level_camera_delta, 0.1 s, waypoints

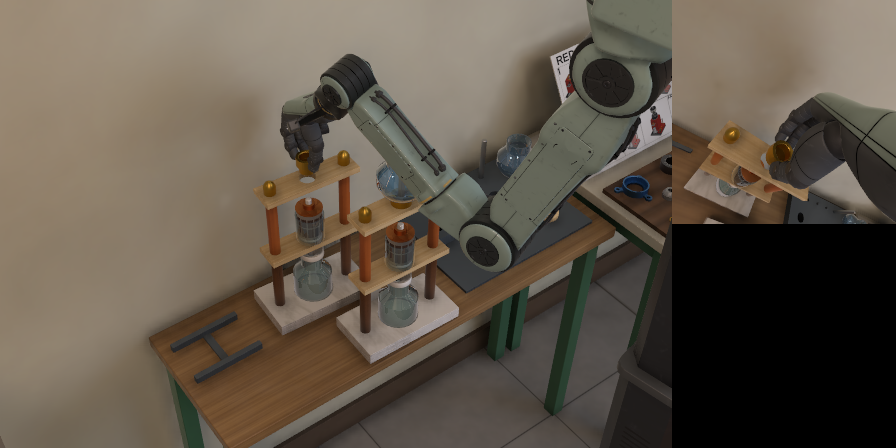R -81 1131 1397, 0 100 0, -50 0 86, 30, tips 19 32 149, 31 81 150, 9 82 150, -14 52 68. Base. Camera 1509, -2 68 73, 100 2 0

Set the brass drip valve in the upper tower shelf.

R500510500500500500485t502525492i498487497m500487495r500500500
